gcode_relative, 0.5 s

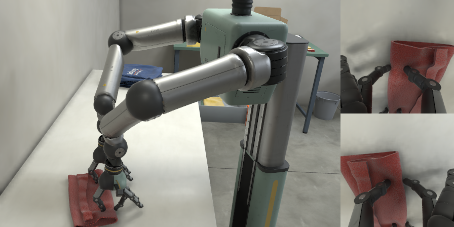R 503 -86 822, 9 0 -100, -99 -7 -9, 26, tips 0 -23 145, 23 103 129, 0 21 147, -23 102 129. L 491 84 824, 10 2 -99, 99 9 10, 27, tips 0 23 145, 23 -103 129, 0 -21 147, -23 -99 132. Base. Camera 548 1070 1625, -23 -88 -41, -97 23 5

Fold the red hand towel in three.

T1 G91 G1 X5.1 Y0.4 Z-0.8 A0.0 B0.0 C0.0 S11.3
T1 M100 (thumb) 0.0 5.3 0.0
T1 M100 (middle) 0.0 -6.9 0.2
T2 G91 G1 X3.7 Y0.3 Z-1.0 A0.0 B0.0 C0.0 S2.8
T2 M100 (thumb) 0.0 -3.5 0.8
T2 M100 (middle) 0.0 7.7 0.3
